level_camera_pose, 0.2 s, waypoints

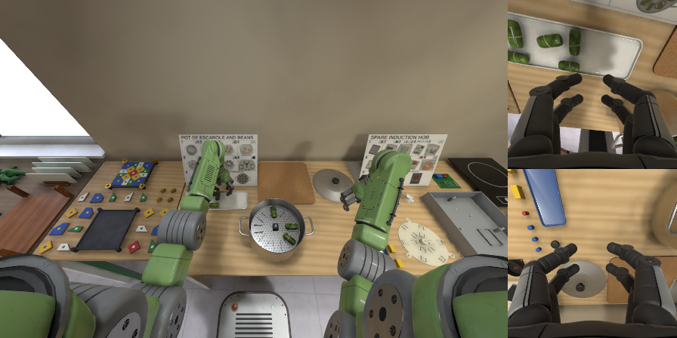R 411 629 343, 0 100 0, -100 0 0, 43, tips 18 -30 146, 18 30 146, -18 30 146, -18 -30 146. L -152 696 453, 1 100 -8, 99 0 15, 30, tips 18 23 147, 18 -23 147, -18 -22 146, -18 23 147. Base. Head 0 49. Camera 831, 0 76 65, 100 0 0
R603657336500600500400500500043t500500500i500500500m500500500r500500500 L462674363501600492599500515030t500500500i500500500m500500500r500500500 B500500500 E500500

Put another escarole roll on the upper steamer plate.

R603657336500600500400500500044i500501500m500501500 L454681369501600493600500507030 E499500
